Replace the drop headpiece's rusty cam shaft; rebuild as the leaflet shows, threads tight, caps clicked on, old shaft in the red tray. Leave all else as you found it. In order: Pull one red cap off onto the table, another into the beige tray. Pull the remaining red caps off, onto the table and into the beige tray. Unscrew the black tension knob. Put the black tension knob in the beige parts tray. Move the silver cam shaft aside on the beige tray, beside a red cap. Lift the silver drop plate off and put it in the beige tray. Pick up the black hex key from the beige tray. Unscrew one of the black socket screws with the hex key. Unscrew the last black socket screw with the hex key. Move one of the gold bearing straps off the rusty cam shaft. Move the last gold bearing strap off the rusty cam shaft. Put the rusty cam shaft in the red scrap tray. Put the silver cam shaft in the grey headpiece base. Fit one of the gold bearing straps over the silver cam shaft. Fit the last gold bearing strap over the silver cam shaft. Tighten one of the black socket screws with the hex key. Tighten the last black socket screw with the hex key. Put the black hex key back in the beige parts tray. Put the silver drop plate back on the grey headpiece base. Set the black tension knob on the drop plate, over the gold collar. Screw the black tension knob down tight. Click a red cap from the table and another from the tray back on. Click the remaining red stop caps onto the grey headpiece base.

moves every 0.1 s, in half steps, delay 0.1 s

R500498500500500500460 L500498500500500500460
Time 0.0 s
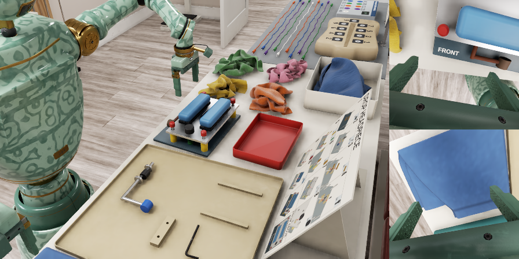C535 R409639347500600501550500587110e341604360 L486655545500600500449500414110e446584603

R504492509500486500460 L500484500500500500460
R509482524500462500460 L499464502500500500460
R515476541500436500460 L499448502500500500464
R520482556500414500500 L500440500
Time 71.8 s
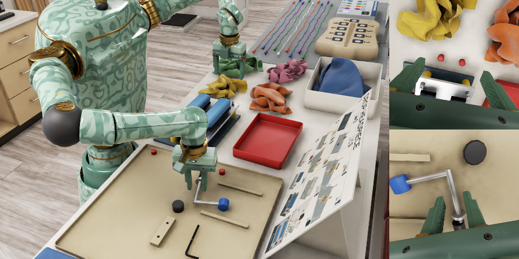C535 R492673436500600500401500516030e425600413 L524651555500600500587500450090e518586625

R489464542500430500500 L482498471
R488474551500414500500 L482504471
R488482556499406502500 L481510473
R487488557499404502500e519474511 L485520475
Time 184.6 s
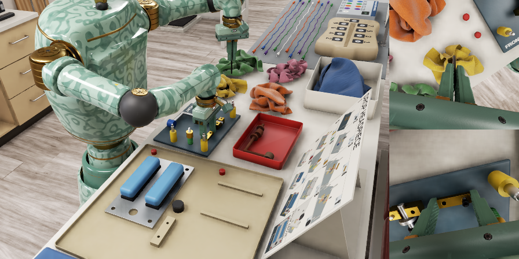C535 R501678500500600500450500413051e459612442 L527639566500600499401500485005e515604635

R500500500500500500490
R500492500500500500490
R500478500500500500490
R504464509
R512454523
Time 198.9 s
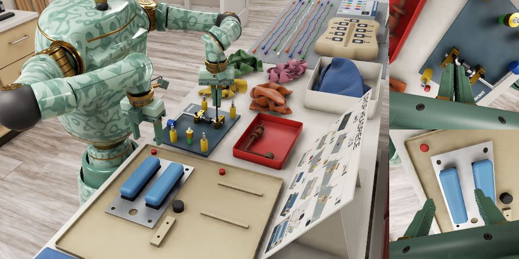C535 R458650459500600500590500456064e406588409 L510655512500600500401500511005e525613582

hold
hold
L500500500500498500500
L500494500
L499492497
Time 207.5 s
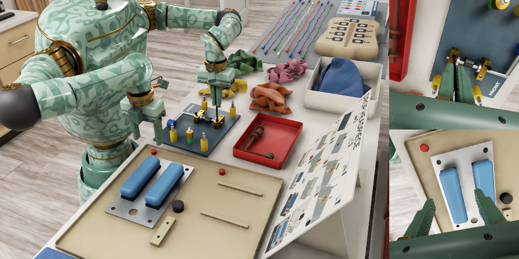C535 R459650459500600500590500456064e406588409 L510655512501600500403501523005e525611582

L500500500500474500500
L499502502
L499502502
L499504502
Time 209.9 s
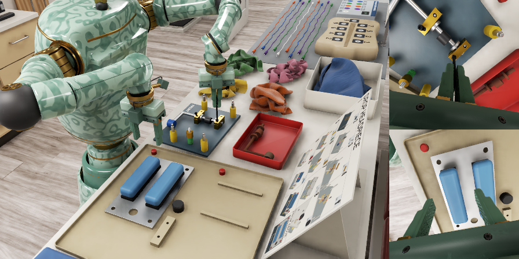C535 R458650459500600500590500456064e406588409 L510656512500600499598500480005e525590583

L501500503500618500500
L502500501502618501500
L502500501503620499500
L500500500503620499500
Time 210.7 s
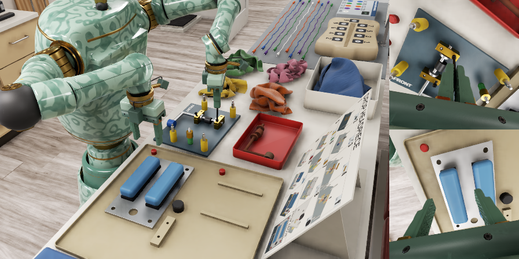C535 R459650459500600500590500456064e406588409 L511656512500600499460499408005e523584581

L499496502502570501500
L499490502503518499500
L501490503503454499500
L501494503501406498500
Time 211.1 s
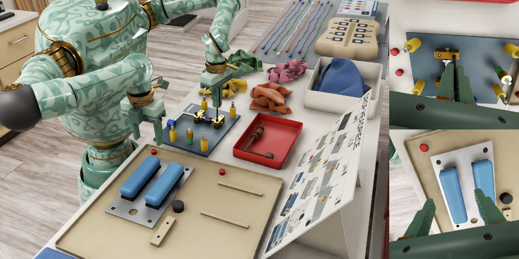C535 R459650459500600500590500456064e406588409 L511655512500600500445500416005e523582581

L499498502499384497500
L499500502499380497500
L499498502498380499500
L499498502498380499500
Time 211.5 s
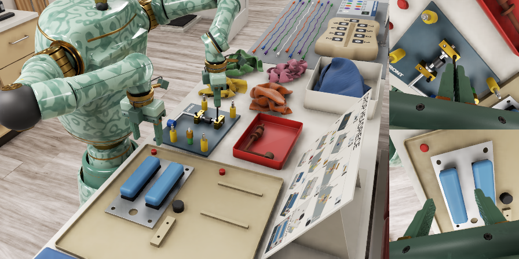C535 R459650459500600500590500456064e406588409 L511655512501600500529499404005e524585582

L499500502500380500500
L497500501500380500500
L497500501499378497500
L499498502499380497500
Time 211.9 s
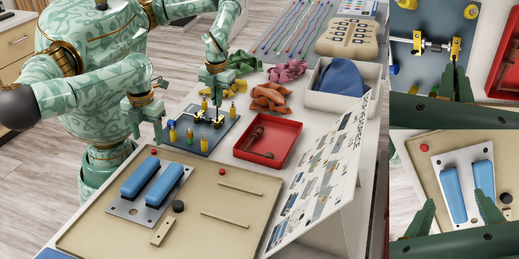C535 R459650459500600500590500456064e406588409 L511655512501600500592499462005e525589583

L499498502498380499500
L497498501500380500500
L496500500501380498500
L496500500501380498500
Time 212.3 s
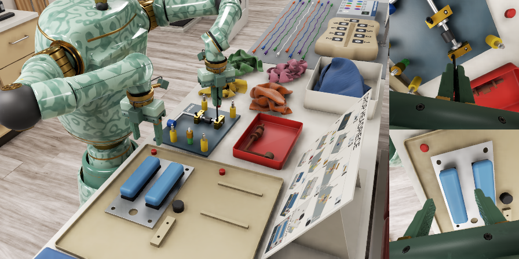C535 R459650459500600500590500456064e406588409 L510655512500600500588500547005e525593583

L496500500499380497500e503534499
L498500499500380500500
L500500500500382500500
L501498498501382498500
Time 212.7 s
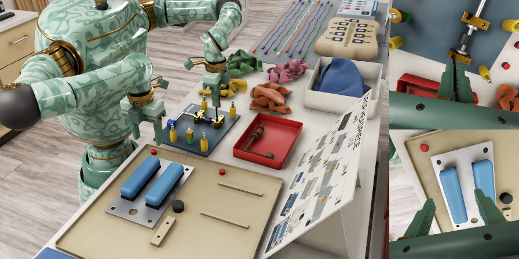C535 R459650459500600500590500456064e406588409 L510655512500600500519500598005e526600583

L498498499501382498500
L498500499499380497500
L498500499499380497500
L498500499500380500500
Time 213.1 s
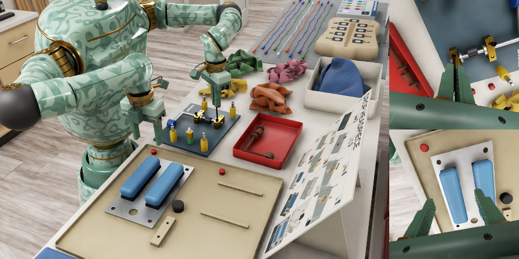C535 R459650459500600500590500456064e406588409 L510655512501600500436501577005e526605583

L501498498500380500500
L501498498498388499500
L500500500498428499500
L499502502500474500500
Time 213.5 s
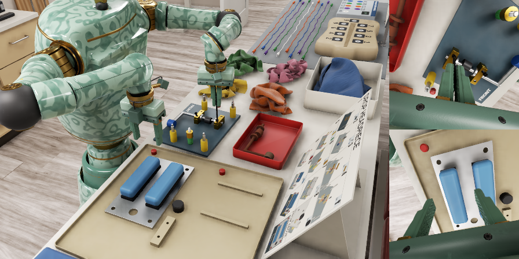C535 R459650459500600500590500456064e406588409 L510655512501600499401501513005e525611582

hold
L500502500
L500504500500500500500
L499506502
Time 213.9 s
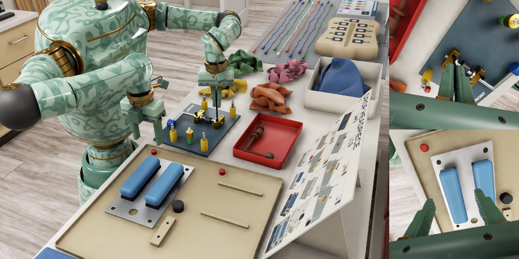C535 R459650459500600500590500456064e406588409 L510655512500600499401500511005e525611582

L499504502
L499502502
hold
hold
L499500502500548500500
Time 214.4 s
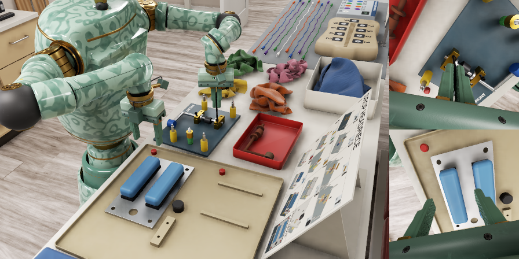C535 R459650459500600500590500456064e406588409 L510656512500600499401500511005e525612582

L497500501502598501500
L497500501502620501500
L499500502500620500500
L498500503500620500500
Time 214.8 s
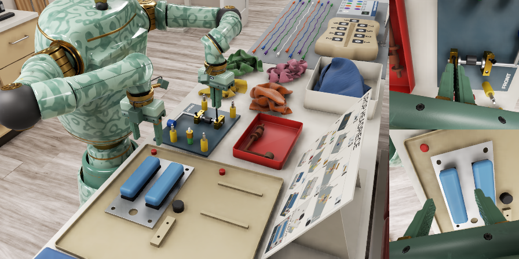C535 R459650459500600500590500456064e406588409 L510656512500600499438500578005e526606583

L498500503500620500500
L500500504501620498500
L501500503500620500500
L501500503502620501500
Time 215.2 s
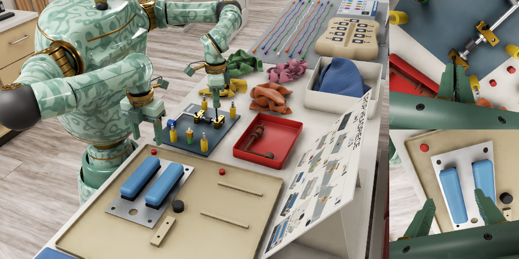C535 R458650459500600500590500456064e406588409 L510656512500600499522501597005e526599583

L501500503503618499500
L501500503501618498500
L501500503500620500500
L502500504500620500500
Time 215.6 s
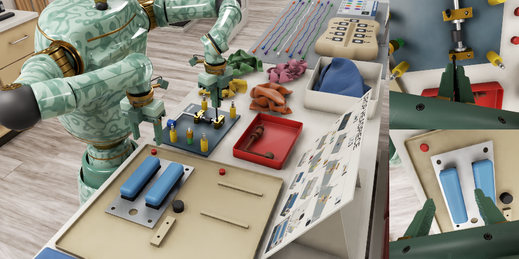C535 R458650459500600500590500456064e406588409 L510656512500600499589500545005e525594583

L501500503502620501500
L502500501502620501500
L502500501502620501500
L502500501500620500500
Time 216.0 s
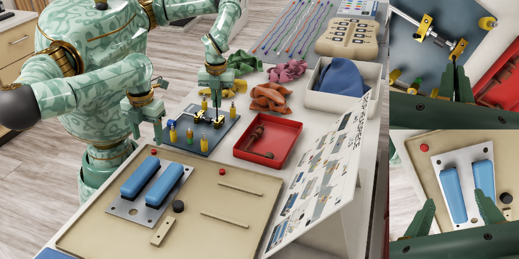C535 R459650459500600500590500456064e406588409 L511656512500600499591500459005e524589582

L502500501500618500500
L502500501500620500500
L500500500502620501500
L500500500503620499500
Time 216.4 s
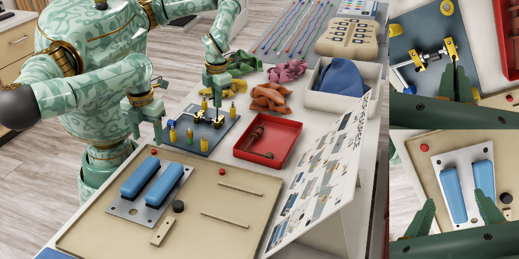C535 R459650459500600500590500456064e406588409 L511656512500600499526499403005e524585582

L500500500503620499500
L500500500500620500500
L499500502500610500500
L499496502502572501500
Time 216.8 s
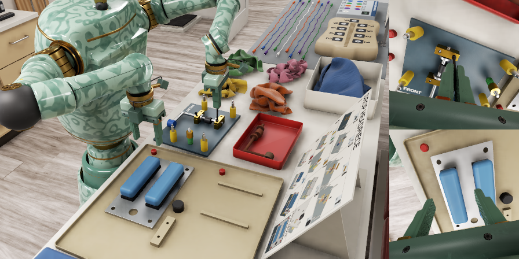C535 R459650459500600500590500456064e406588409 L511656512500600499444499417005e523582581

L499490502503520499500
L501490503503454499500
L501494503501404498500
L499498502498384499500
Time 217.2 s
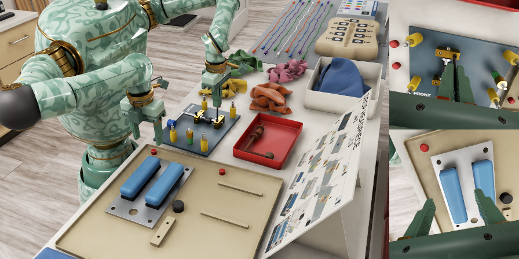C535 R458650459500600500590500456064e406588409 L511655512501600500464500407005e523582581

L499498502498382499500e507520509
L499498502498382499500
L499500502501380498500
L499500502501380498500
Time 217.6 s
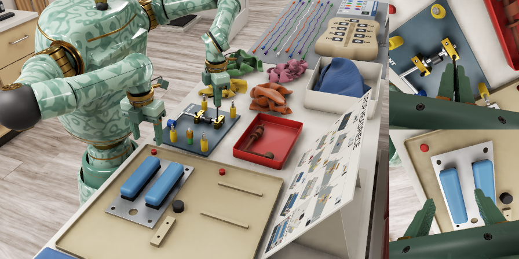C535 R459650459500600500590500456064e406588409 L511655512500600500549500413005e524586582

L497500501499380497500
L496498502498380499500
L497498501498380499500
L499500502501380498500
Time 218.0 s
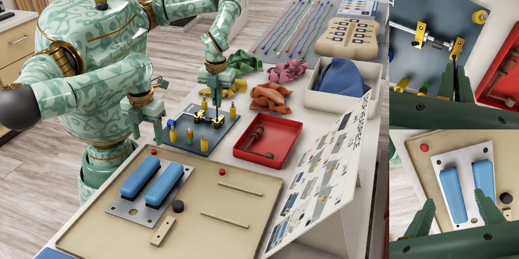C535 R459650459500600500590500456064e406588409 L511655512500600499599499483005e525589583

L497500501501380498500
L498498499499378497500
L497498501498380499500
L497500501500380500500
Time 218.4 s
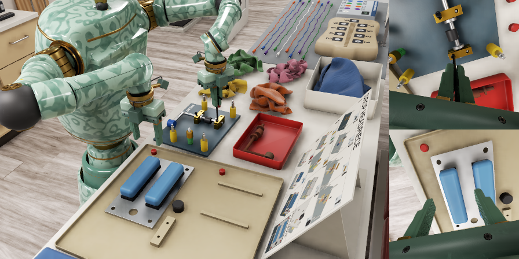C535 R459650459500600500590500456064e406588409 L510655512501600499575500566005e525594583

L498500499501380498500
L498500496501380498500
L497500498499382497500
L498500499500382500500
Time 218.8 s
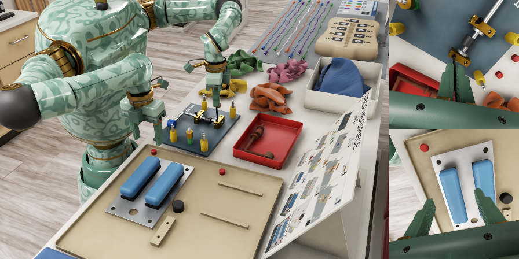C535 R459650459500600500590500456064e406588409 L510655512501600500497500600005e526599583

L500498500500380500500
L500498500500380500500
L500500500499380497500e498538499
L500500500501378498500
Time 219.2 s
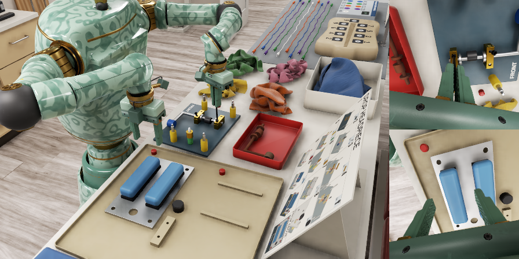C535 R459650459500600500590500456064e406588409 L510655512501600499421501561005e526606583

L498500499500388500500
L501500498500430500500
L500500500500474500500
hold
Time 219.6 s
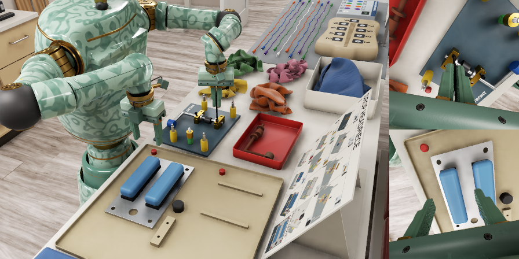C535 R459650459500600500590500456064e406588409 L510655512500600500401500512005e525610582

L499502502
L500504500500500500500
L500506500
hold
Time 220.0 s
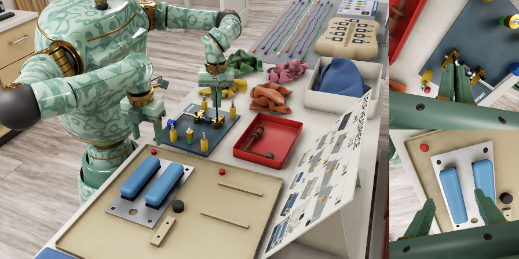C535 R459650459500600500590500456064e406588409 L510656512500600500401500511005e525611582

L499502502
hold
hold
L499500502500544500500
L497498501500588500500
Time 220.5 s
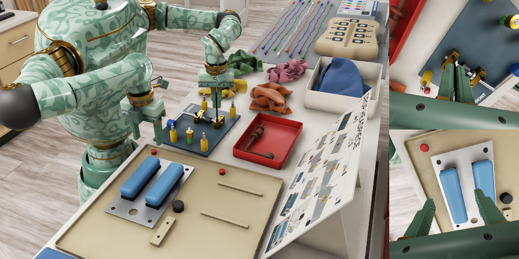C535 R459650459500600500590500456064e406588409 L510656512500600499401500515005e525610582

L497498501500606500500
L499500502501608498500
L498500503500610500500
L498500503500610500500
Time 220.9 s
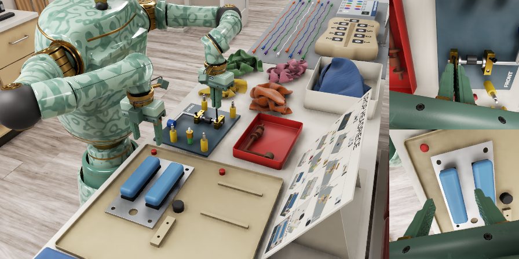C535 R458650459500600500590500456064e406588409 L510656512500600499440501580005e526604583

L501500503503608499500
L501500503503608499500
L501500503500608500500
L501500503500608500500
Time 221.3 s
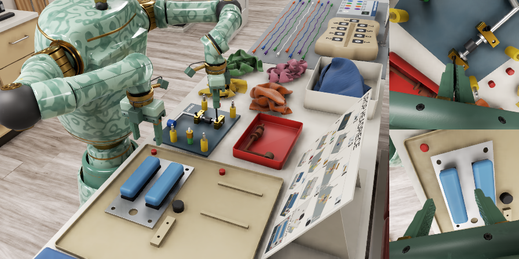C535 R458650459500600500590500456064e406588409 L510656512500600500516500599005e526598583

L501500503500608500500
L501500503501610498500
L501500503500610500500
L502500501500608500500
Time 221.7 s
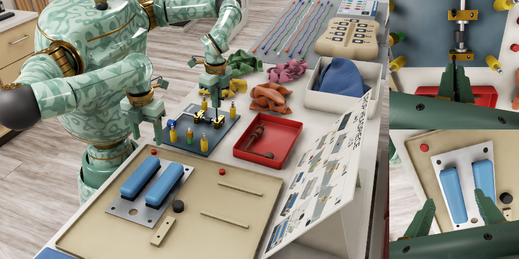C535 R458650459500600500590500456064e406588409 L510656512500600499582500557005e525593583

L502500501502608501500
L502500501501610498500
L502500501500610500500
L502500501500604500500
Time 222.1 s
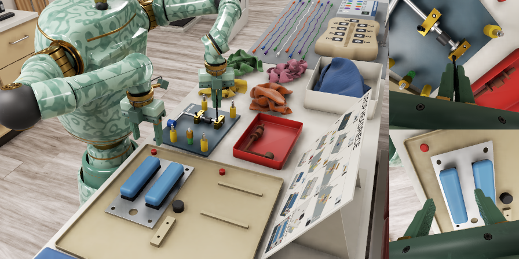C535 R458650459500600500590500456064e406588409 L510656512501600499598499480005e524589582

L502500501500584500500
L502500501500560500500
L502500501502548501500
L500500500503546499500
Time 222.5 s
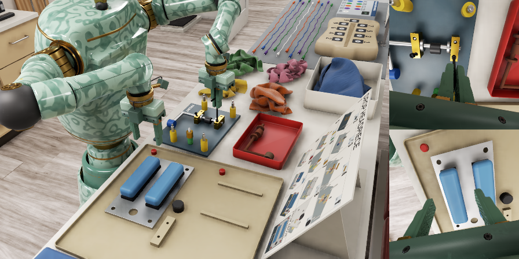C535 R458650459500600500590500456064e406588409 L511656512500600499572499431005e524587582

L500500500501546498500
L501500503500548500500
L502500501500546500500
L502500501500546500500
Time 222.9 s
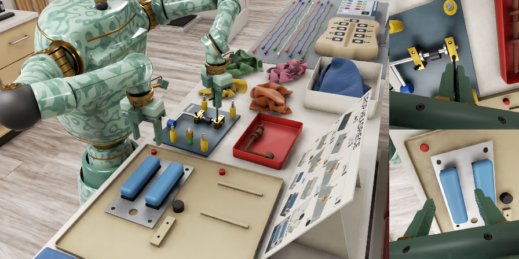C535 R458650459500600500590500456064e406588409 L511656512500600499544499410005e524585582

L500500500500548500500
L500500500500546500500
L500500500500536500500
L500500500500488500500
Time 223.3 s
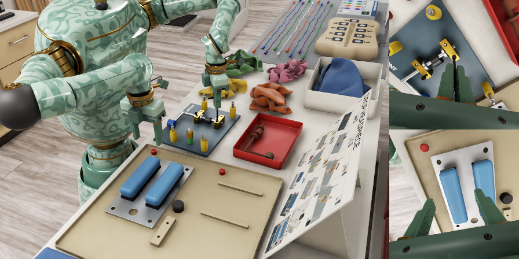C535 R458650459500600500590500456064e406588409 L511656512500600499513499401005e523584581

hold
hold
hold
hold
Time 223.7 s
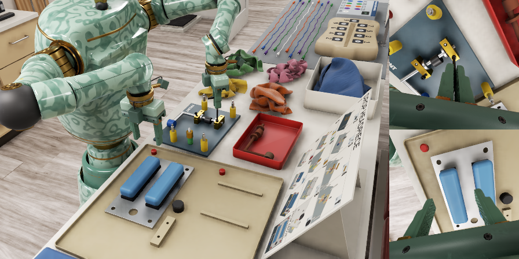C535 R459650459500600500590500456064e406588409 L511656512500600499521499402005e523585581

L499500502500512500500
L500500500500526500500
L500500500502530501500
L500500500502532501500
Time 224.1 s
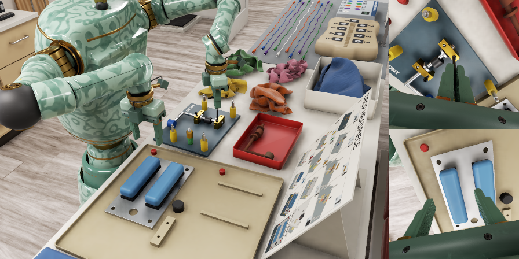C535 R458650459500600500590500456064e406588409 L511656512500600500508500400005e523584581

L500500500500534500500
L500500500498532499500
L500500500498522499500
hold
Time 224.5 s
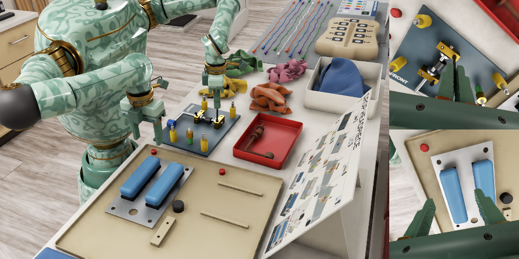C535 R458650459500600500590500456064e406588409 L511656512501600500488500401005e523583580

hold
L502500501499480502500
L502498501499462502500
L499488502500462500500
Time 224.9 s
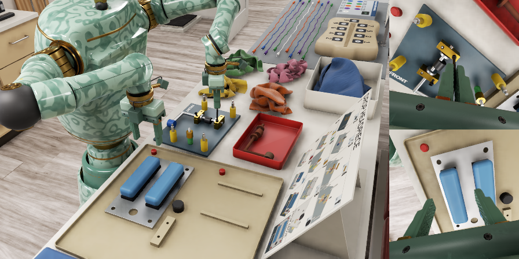C535 R459650459500600500590500456064e406588409 L511656512500600500502500400005e523584581

L496478502501468498500
L491478504501454498500
L488486505499432497500
L487492506498414499500
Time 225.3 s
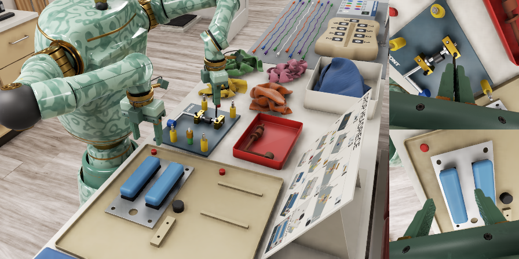C535 R459650459500600500590500456064e406588409 L509653512501600500537500407005e523583582

L485494510500404500500
L483494509500400500500
L483496509501400498500
L483498509501398498500
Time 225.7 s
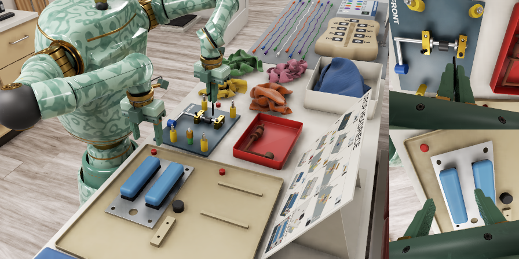C535 R459650459500600500590500456064e406588409 L506652514500600500589500455005e524585583

L483498509501400498500
L484498507499400497500
L484498507498400499500
L485500510500400500500
